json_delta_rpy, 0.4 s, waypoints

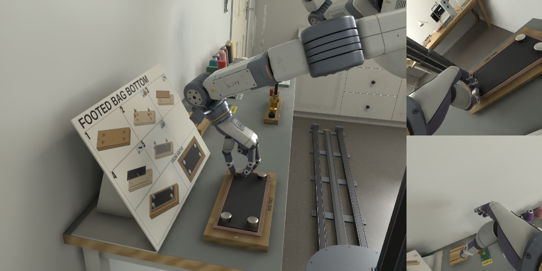R 544 -361 459, 49 66 -57, 75 -65 -11, 96, tips 15 -12 123, 21 106 124, 4 106 125, -13 107 122, -28 104 102. L 526 241 42, 0 0 -100, 97 -23 0, 15, tips 14 -31 124, 24 -61 125, 6 -62 125, -10 -42 58, -22 -41 52. Base. Camera 576 1036 515, 5 -90 -43, -100 -6 2

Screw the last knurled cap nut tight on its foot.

{"right": {"position": {"x": 0.4, "y": -0.4, "z": -0.2}, "rotation": {"roll": 0.0, "pitch": 0.0, "yaw": 0.1}}, "left": {"position": {"x": 0.6, "y": 0.2, "z": 0.3}, "rotation": {"roll": 0.2, "pitch": 0.2, "yaw": 1.5}, "grip": 0.13, "thumb": {"thumb_x": 0.0, "thumb_y": -0.5, "thumb_z": 0.0}, "index": {"index_x": -0.5, "index_y": 0.4, "index_z": 0.0}, "ring": {"ring_x": -0.1, "ring_y": -0.1, "ring_z": -0.3}, "little": {"little_x": 0.3, "little_y": -0.1, "little_z": -0.3}}}
